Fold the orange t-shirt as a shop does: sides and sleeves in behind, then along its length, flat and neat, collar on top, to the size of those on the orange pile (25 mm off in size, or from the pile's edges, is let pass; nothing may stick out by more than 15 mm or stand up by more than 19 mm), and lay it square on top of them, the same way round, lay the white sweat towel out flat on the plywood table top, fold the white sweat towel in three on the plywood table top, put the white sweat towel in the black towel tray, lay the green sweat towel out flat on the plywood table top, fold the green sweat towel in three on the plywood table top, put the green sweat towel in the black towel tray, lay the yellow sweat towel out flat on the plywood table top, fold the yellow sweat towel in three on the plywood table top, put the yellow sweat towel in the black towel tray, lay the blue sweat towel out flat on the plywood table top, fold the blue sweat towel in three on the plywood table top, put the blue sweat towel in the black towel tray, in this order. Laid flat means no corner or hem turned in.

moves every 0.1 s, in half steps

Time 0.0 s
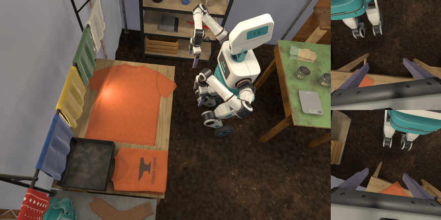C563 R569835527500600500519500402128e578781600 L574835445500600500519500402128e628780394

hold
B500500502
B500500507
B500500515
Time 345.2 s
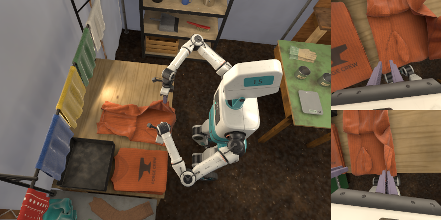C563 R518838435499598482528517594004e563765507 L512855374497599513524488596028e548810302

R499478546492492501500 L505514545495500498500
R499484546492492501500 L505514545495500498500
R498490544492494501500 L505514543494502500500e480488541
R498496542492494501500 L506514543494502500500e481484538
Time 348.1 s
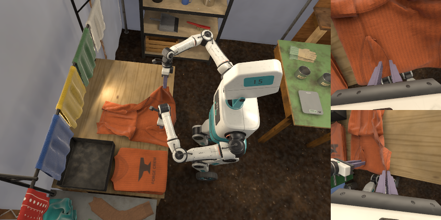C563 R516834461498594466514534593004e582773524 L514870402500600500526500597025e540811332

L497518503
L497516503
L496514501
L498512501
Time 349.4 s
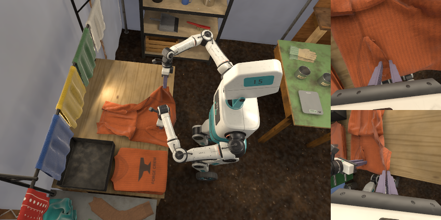C563 R516834461498594466514534593004e582773524 L513874403500600501526499597019e540813332

hold
hold
L500500500500500500496
hold
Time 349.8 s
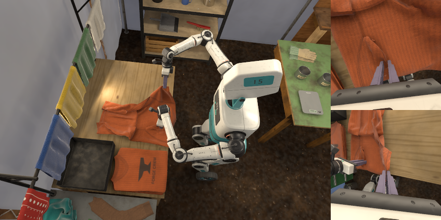C563 R516834461498594466514534593004e582773524 L513874403500600501526499597015e540813332

hold
hold
L500500500500500500495
hold
L500500500500500500497
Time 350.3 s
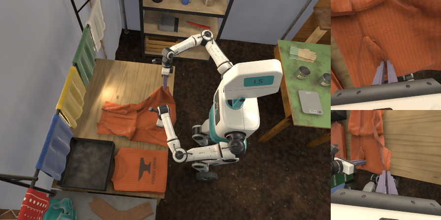C563 R516834461498594466514534593004e582773524 L513874403500600501526499597004e540813332

hold
L499500498500500500495
hold
hold
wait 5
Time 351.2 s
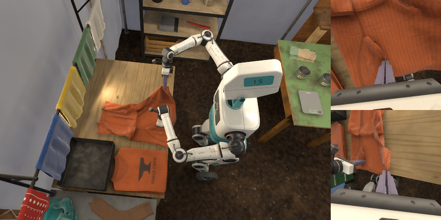C563 R516834461498594466514534593004e582773524 L513874403500600501526499597002e540813332

L501492504
L501484508
L503478512
L503474512498502501500
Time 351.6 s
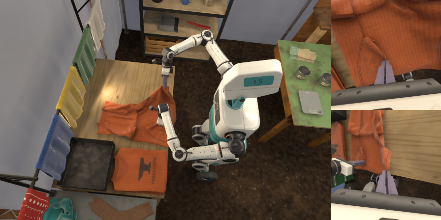C563 R516834461498594466514534593004e582773524 L514871404500600500526500597002e540812334

L501472513
L502472514
L503476512
L501480508
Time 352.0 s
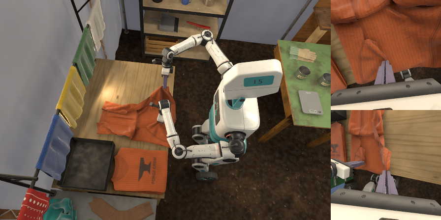C563 R516834461498594466514534593004e582773524 L514865407500600500526500596002e539809337

hold
L501498502
hold
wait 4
L500498506502498499500
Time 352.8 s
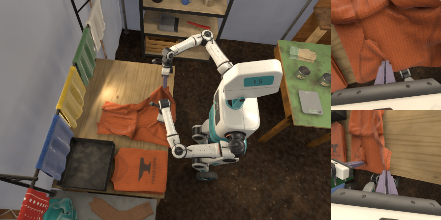C563 R516834461498594466514534593004e582773524 L514864407500600500526500596002e538808337

L502496514502496499500
L501498519502496499500
L500498522504496500500
L502498525504496500500
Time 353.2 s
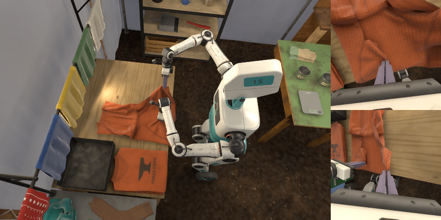C563 R516834461498594466514534593004e582773524 L514864411500600502524498597002e538808340

L502498525504494500500
L500498528504494500500
L500500528504494499500
L502504527504494499500
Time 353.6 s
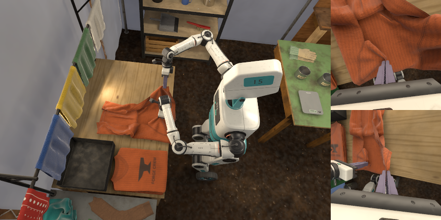C563 R516834461498594466514534593004e582773524 L515863417501600504519496598002e539808344

L502504527506494500500
L502508525506494500500
L501510523504494500500
L503512523504496500500
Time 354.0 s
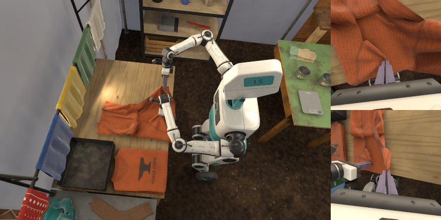C563 R516834461498594466514534593004e582773524 L515865422501600508515492599002e539809347

L502512521504496500500
L500512515502496499500
L499510513502496499500
L501506508
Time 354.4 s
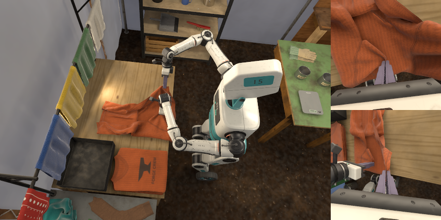C563 R516834461498594466514534593004e582773524 L515868426501599510512490599002e540810349

hold
hold
L500500500
hold
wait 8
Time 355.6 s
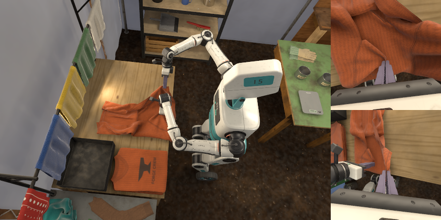C563 R516834461498594466514534593004e582773524 L515868426501599510512490599002e540811349

L499504496
L499508492497500499500
L500512489496500500500
L500512489494500500500
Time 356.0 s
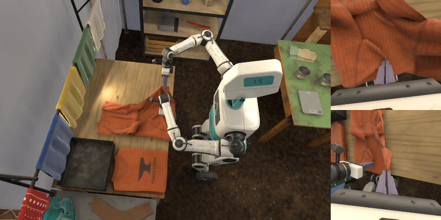C563 R516834461498594466514534593004e582773524 L515870425501600508512492599002e540811349

L500514489494500500500
L499514492494500500500
L499514492
L500512494496500501500
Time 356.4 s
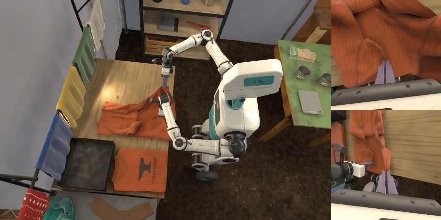C563 R516834461498594466514534593004e582773524 L515873423501600504512496599002e540811350

L499508496
hold
L500500500
hold
L500500500500500500511
L500500500
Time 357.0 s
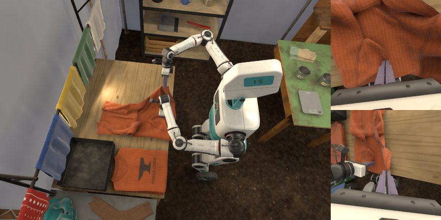C563 R516834461498594466514534593004e582773524 L515873423500600503512497599002e540812350

L500498500500500500519
L502494499502500499500
L502484499
L499464496504500500500
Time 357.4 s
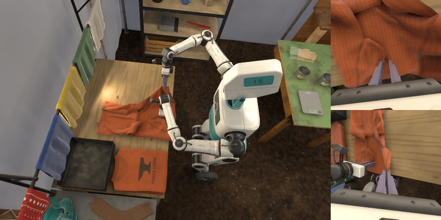C563 R516834461498594466514534593004e582773524 L515872422500600504512496599021e540811349

L500446494506500500503
L499446487506500500500
L498454484506500500500e496494474
L498464475506502500500
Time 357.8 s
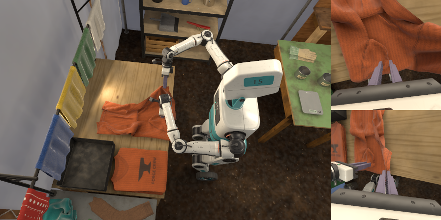C563 R516834461498594466514534593004e582773524 L515861420500600509512491599024e539808344

L497472465505504502500
L494474453505504502500
L494474442505504502503
L492476432505504502500
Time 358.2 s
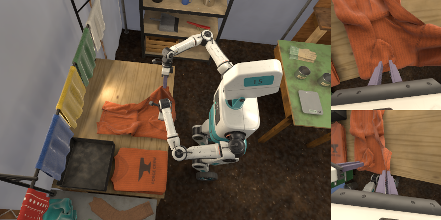C563 R516834461498594466514534593004e582773524 L514854410498599514515487598024e538808333

L492480426505502502500
L491482419505502502500
L490486418504504500500
L489488420504504500500
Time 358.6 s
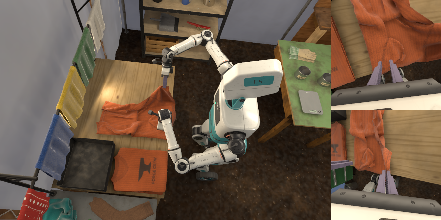C563 R516834461498594466514534593004e582773524 L512851395497598518517483597027e542808315

L491490424505504502500
L492492428505504502500
L492496432504502500500
L492496437503502501500
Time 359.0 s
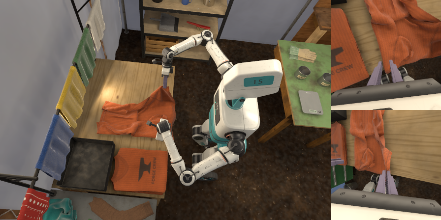C563 R516834461498594466514534593004e582773524 L510849377496597522521479596027e548808301

L492496438503502503500
L493498440503502503500
L492498443503502501503
L491498445503502501500
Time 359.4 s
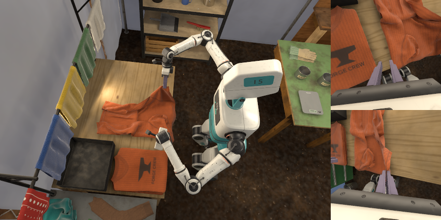C563 R516834461498594466514534593004e582773524 L508848364494597525523477595027e555807290

L492500449503502501500
L494500453503502501500
L493498455
L494498459503500501500
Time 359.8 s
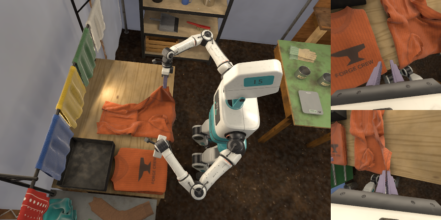C563 R516834461498594466514534593004e582773524 L507848354494596527524475594030e560806284

L495500465
L498502479
hold
hold
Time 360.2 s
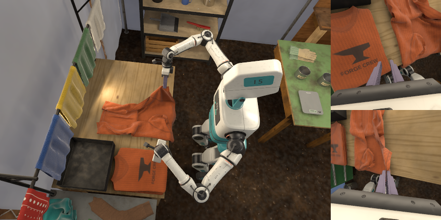C563 R516834461498594466514534593004e582773524 L506848349493596528524474594030e563806281

hold
R500494489502500499500
R501490480502502499500
R498488475504502499500
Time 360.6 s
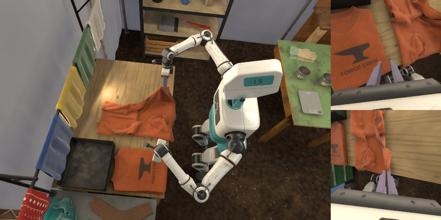C563 R516833459498594467515533593004e580773523 L506848349493596528524474594030e563806281

R498488475504502499500
R498488473504504499500
R499488470
R500488468504502499500
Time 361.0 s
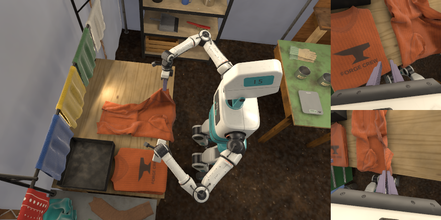C563 R516830453498595470517530594004e576770520 L506848349493596528524475594030e563806281

R500488468504504499500e481478480
R497490467504504499500
R498494464504504499500
R498496462506504498500
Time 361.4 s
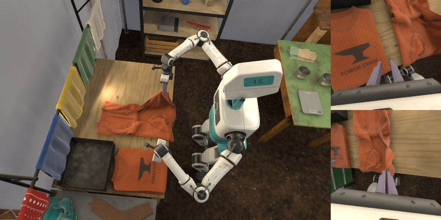C563 R516828446499596473521527594004e572766515 L506848349493596528524475594030e563806281

R499496461506504500500
R499498461506504500500
R501502459504504500500
R500506457504504499500
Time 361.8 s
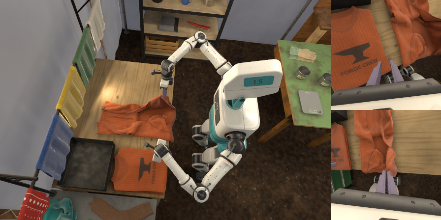C563 R516828437499597478524522595004e566763509 L506848349493596528524475594030e563806281

R499508455506504498500
R498510453506504500500
R500514452506502500500
R499516455506504500500
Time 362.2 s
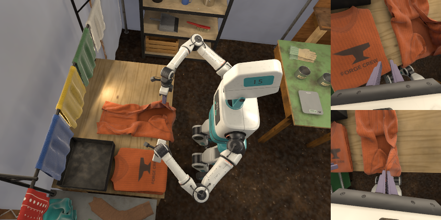C563 R516830427499598482526517595004e560761500 L506848349493596528524475594030e563806281

R499518455506504500500
R499518455506504500500
R500520457506504500500
R499520460506504500500
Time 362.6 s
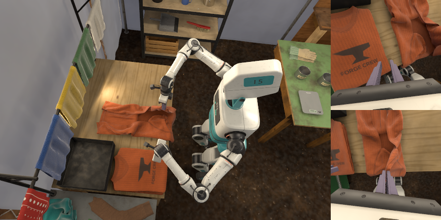C563 R516834418500599487530512595004e554761491 L506848349493596528524475594030e563806281

R497520460506504500500e481496452
R498522462504504500500e481498454
R498524462504502500500e482502455
R498528464504502500500
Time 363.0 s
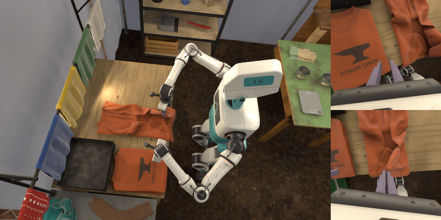C563 R515839409500600492532508594004e550760481 L506848349493596528524475594030e563805281

R499530466506502500500
R498530468506502500500
R499530470504504500500
R500532472504504500500
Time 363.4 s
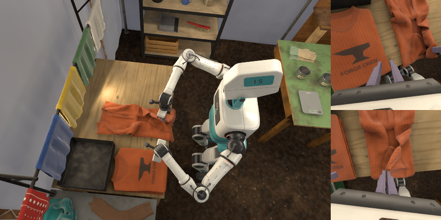C563 R515846402500600496534504594004e547763471 L506848349493596528524475594030e563805281

R498532475504502500500
R497530477504502499500
R499528481504502499500
R500528485504502500500
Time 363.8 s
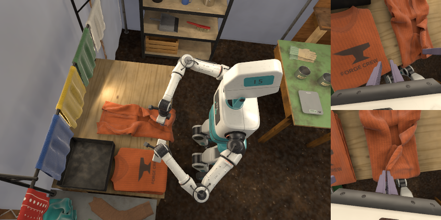C563 R515852397501600499536501593004e545766464 L506848349493596528524475594030e563805281

R499528487504502500500
R498526490506500500500
R499526492506500500500
R501524491504500500500
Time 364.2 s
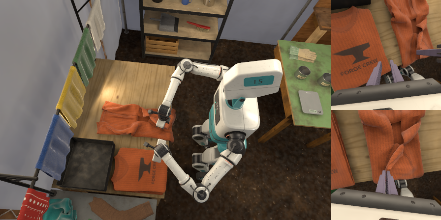C563 R514858395501600503536497593004e544770458 L506848349493596528524475594030e563805281

R500520494504500500500
R501514497
hold
R500500500
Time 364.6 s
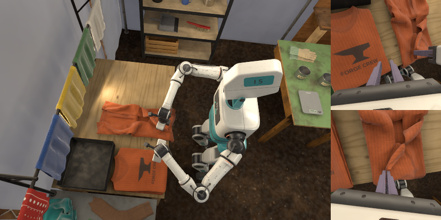C563 R515862394501600505536495593004e543771456 L506848349493596528524475594030e563805281

hold
hold
R500502504
R502504510502500499500
R503506514
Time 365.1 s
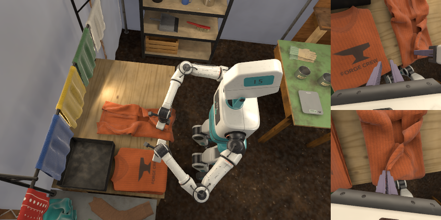C563 R515862395501600506536494593004e543771456 L506848349493596528524474594030e563805281

R503508514504500500500
R503510512
R503510512504500500500
R503512512
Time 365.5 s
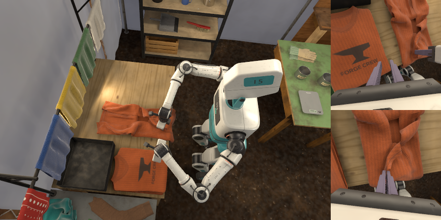C563 R515864398501600508536492593004e543772457 L506848349493596528524474594030e563805281

R502512510504500500500
R502514506504500500500
R501514504506500500500
R501514504
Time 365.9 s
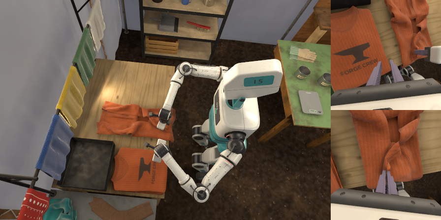C563 R516867399501599512536489593004e543773456 L506848349493596528524475594030e563805281

R501514502504500499500
R503514501504500499500
R502512499
R500506500503500501500
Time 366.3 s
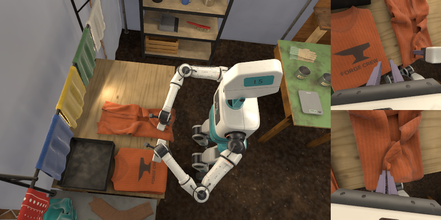C563 R516870399501599514536487592004e543775454 L506848349493596528524475594030e563805281

hold
hold
R500502500500500500510
R499504498498500501517
R499500498498498501500
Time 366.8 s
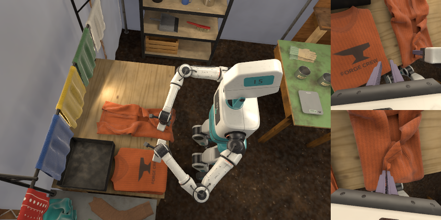C563 R516870399501599514536487592004e543775454 L506848349493596528524474594030e563805281

R499488496497498499519
R500466496494498500500
R500448496492496501520
R501446497491494499500
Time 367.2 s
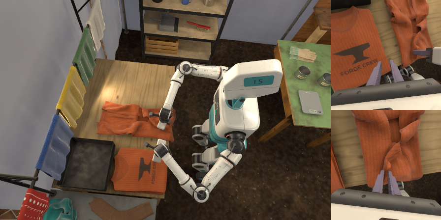C563 R516864398500600509534491594024e543771457 L506848349493596528524474594030e563805281

R501454502491494499500
R499464513490494502500
R497470525490494502500
R497474540490494502500
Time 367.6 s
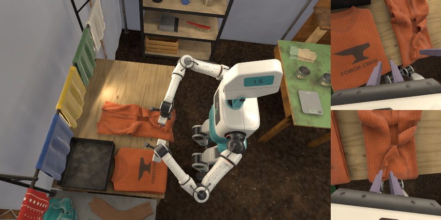C563 R516855401498600502529499596024e545767466 L506848349493596528524474594030e563805281

R496476553490494502503
R495478567488494503500
R494480576488494503500e531490589
R494484580491492504500
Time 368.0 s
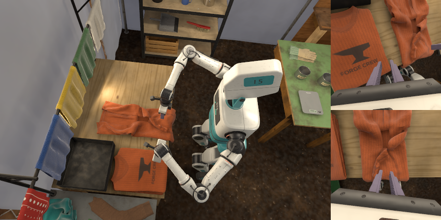C563 R514850415496600493525508597027e550764484 L506848349493596528524474594030e563806281

R494488582491492504500
R494490582488494503500
R495494579488494503500
R497496572493492503500
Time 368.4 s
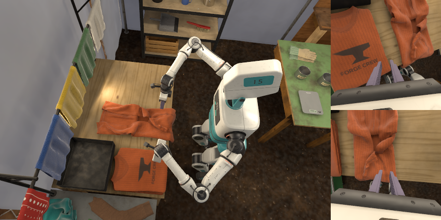C563 R513848432494599484519517597027e560767503 L506848349493596528524474594030e563806281

R497498566494492502500
R498500564494492502500
R499502561495492504500
R500500558495492504500
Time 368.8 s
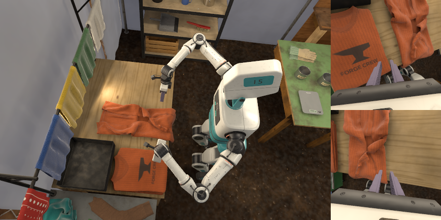C563 R513848446492597479513522597027e569770514 L506848349493596528524474594030e563806281

R498500555497494503503
R498500553497494503500e535506529
R499502550497494503500e531506524
R500500548496494501500e528508521
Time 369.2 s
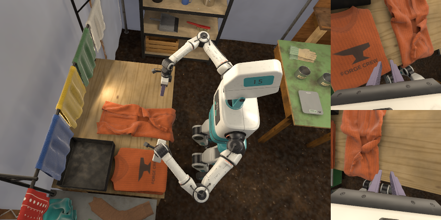C563 R512848458491597476507525597030e577773521 L506848349493596528524474594030e563806281

R500500543496494501500
R499500539497494503500
R499500535
R499500520498498501500
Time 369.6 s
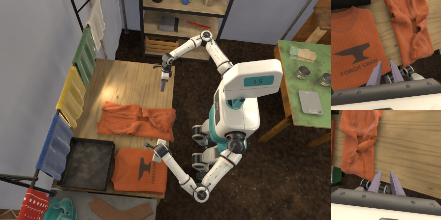C563 R512848467490596473503527596030e582775525 L506848349493596528524474594030e563805281

hold
hold
R500500500
B501500500
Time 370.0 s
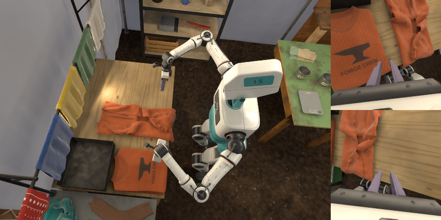C563 R512848468490596472502528596030e582775525 L506848349493596528524474594030e563805281

B508500500
B521500500
B535500500
B547500500
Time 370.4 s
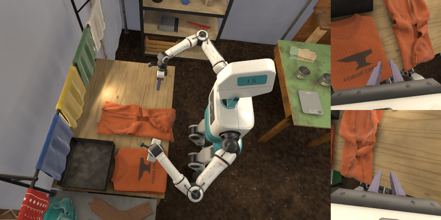C563 R502848468490596472502528596030e574775526 L496848349493596528524475594030e555805282

B556500500
B559500500
L498500501500502500500 B558500500
L500500500 B553500499
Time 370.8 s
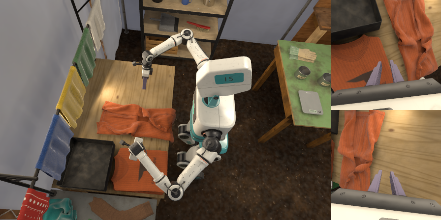C563 R476848470490596472502528596030e549775527 L470848351493596528525475593030e530805283

B543500499
B531500500
B516500500
hold
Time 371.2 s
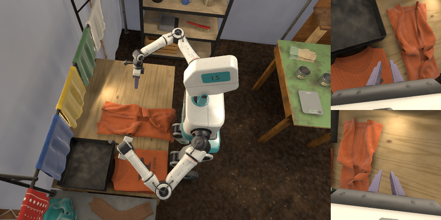C563 R464848470491596472503528596030e535775528 L458848352494596528525474593030e515805284

hold
hold
hold
hold
